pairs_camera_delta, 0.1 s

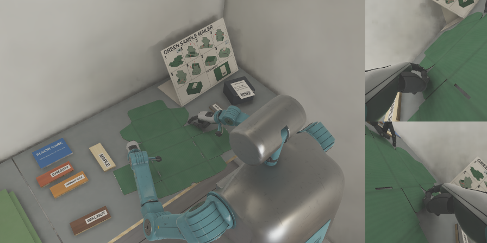R 89 31 1784, -17 55 82, -78 -58 22, 0, tips 33 78 95, 29 110 121, 5 40 64. L -215 157 1672, -9 49 87, 38 82 -42, 0, tips 33 -78 95, 29 -111 121, 5 -40 64. Base. Camera 2181, 1 -66 -75

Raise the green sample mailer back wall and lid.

R: position x=-4 y=+6 z=-4 rotation rx=-0.1 ry=+0.1 rz=-0.1 thumb thumb_x=+0 thumb_y=+0 thumb_z=+0 index index_x=+0 index_y=-1 index_z=+0 middle middle_x=+0 middle_y=+0 middle_z=+0 | L: position x=+8 y=+0 z=+0 rotation rx=-0.2 ry=+0.1 rz=+0.0 thumb thumb_x=+0 thumb_y=+0 thumb_z=+0 index index_x=+0 index_y=+0 index_z=+1 middle middle_x=+0 middle_y=+0 middle_z=+0 | base forward=+0 left=+0 turn_left=+0.0
